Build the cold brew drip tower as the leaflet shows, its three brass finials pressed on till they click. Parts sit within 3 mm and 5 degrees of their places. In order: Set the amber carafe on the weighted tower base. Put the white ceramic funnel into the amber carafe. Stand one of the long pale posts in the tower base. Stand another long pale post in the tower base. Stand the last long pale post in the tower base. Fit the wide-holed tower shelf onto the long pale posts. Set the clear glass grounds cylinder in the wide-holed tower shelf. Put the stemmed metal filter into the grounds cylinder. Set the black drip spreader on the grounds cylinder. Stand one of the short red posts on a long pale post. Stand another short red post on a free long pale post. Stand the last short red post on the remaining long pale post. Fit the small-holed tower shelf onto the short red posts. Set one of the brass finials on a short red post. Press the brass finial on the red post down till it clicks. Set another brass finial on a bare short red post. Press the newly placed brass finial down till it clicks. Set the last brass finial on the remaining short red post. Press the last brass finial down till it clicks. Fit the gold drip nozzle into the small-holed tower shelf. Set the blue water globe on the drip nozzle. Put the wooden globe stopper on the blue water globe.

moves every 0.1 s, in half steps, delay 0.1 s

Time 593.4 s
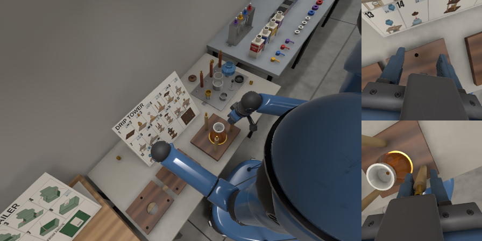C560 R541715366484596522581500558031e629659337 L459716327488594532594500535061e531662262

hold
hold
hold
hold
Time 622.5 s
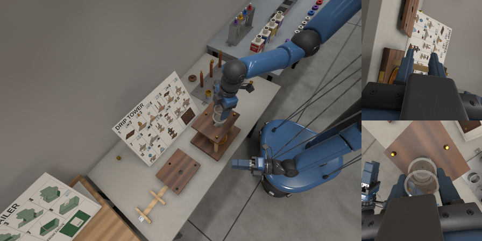C560 R523681357484598494464500593054e602635398 L533721313402513515487401502030e649662324

hold
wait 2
R502508501
R501516502
R500520500
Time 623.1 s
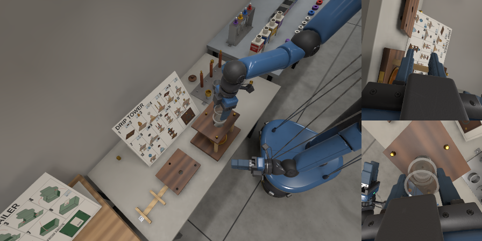C560 R523683357484598494464500593054e602636398 L533721313402513515487401502030e649662324

R500518500
R502528499
R500538500
R500534500
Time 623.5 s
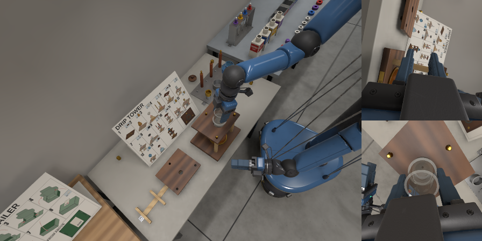C560 R523689357484598494464500593054e603636398 L533721313402513515487401502030e649662324

R500522500
R500508500
hold
hold
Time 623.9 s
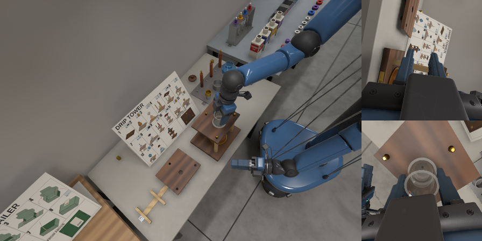C560 R523693357484598494464500593054e603636398 L533721313402513515487401502030e649662324

hold
hold
hold
hold
R500498500500500500512
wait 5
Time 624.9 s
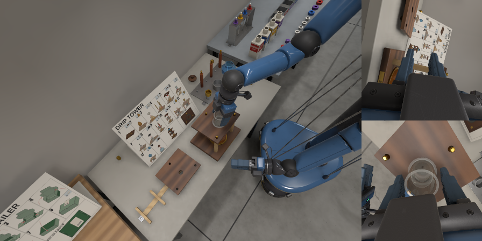C560 R523693357484598494464500593066e603636398 L533721313402513515487401502030e649662324

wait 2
R500480500
R501460502
R501446502
R502444506
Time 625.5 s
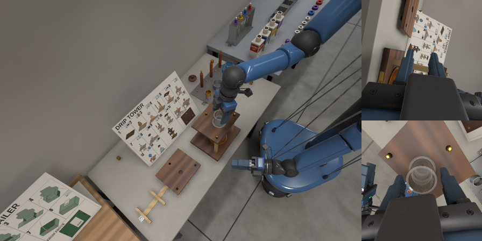C560 R523685358484598494464500593066e603636398 L533721313402513515487401502030e649662324

R509456524
R517476549501500498500
R526498574
R531516589501500496500
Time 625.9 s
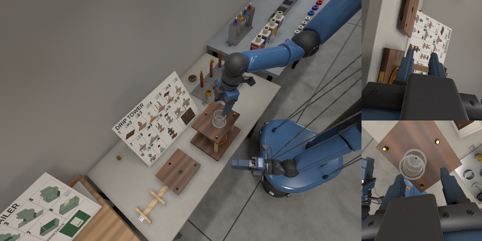C560 R525679365484599494464500593066e604638401 L533721313402513515487401502030e649662324

R535528594503500495500
R535532594503500495500
R534536592502500493500
R534538590502500493500
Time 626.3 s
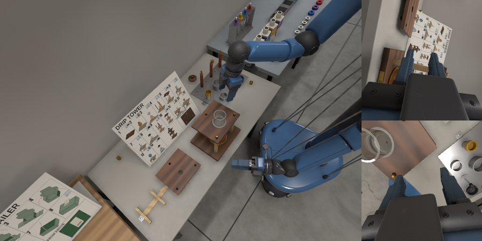C560 R534686388489599495464500593066e614649414 L533721313402513516487401502030e649662324

R531540589505500494500
R531542589505500494500
R531542589502500493500
R532544586502500493500
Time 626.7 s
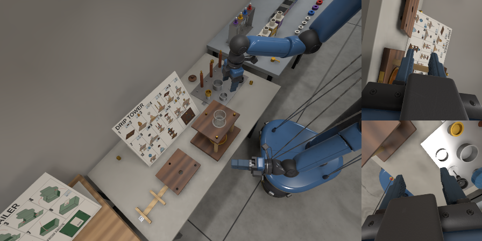C560 R540694406492600497464500593066e620653420 L533721313402513515487401502030e649662324

R532548584503500495500
R530550585503500495500
R529552583503500495500
R528556579503500495500
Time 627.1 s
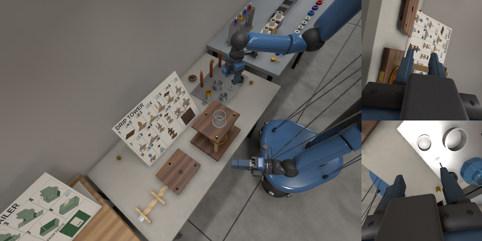C560 R547705425497600498464501593066e627657427 L533721313402513515487401502030e649662324

R525562570
R519562557503500497500
R515552535
R507538515
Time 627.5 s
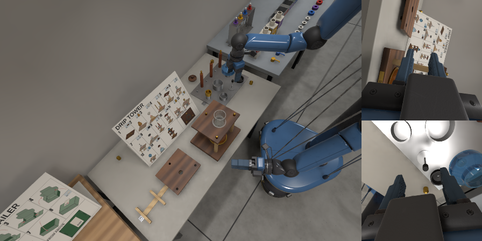C560 R552719439500600500464500593066e631658431 L533721313402513515487401502030e649662324

R501520504
R500506500
hold
hold
R501514502500500500462
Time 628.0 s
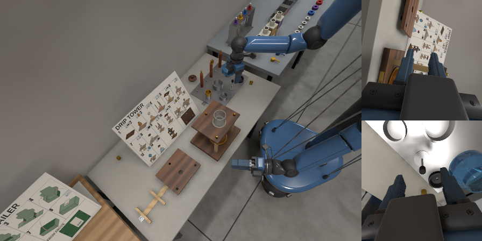C560 R552723440500600500464500593066e632658431 L533721313402513515487401502030e649662324

R499528502
R499534502
R500530500
R500518500
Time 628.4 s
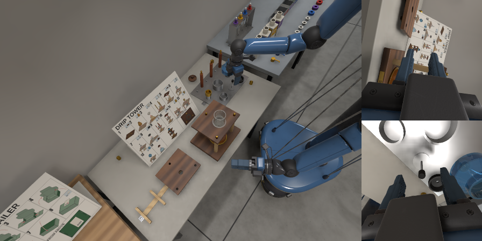C560 R552728440500600500464500593061e631658432 L533721313402513515487401502030e649662324

hold
hold
hold
hold
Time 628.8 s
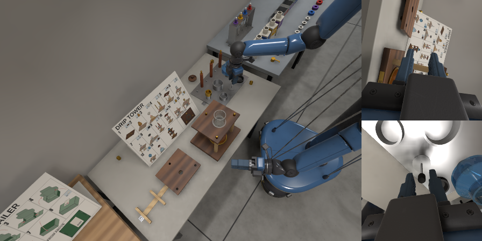C560 R552730440500600500464500593028e630658432 L533721313402513515487401502030e649662324

hold
R500500500500502500472
hold
R500500500500500500500
hold
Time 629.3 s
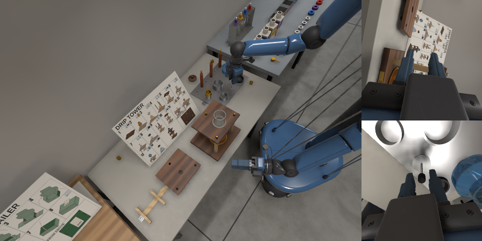C560 R552730440500600500465500594028e630658432 L533721313402513515487401502030e649662324

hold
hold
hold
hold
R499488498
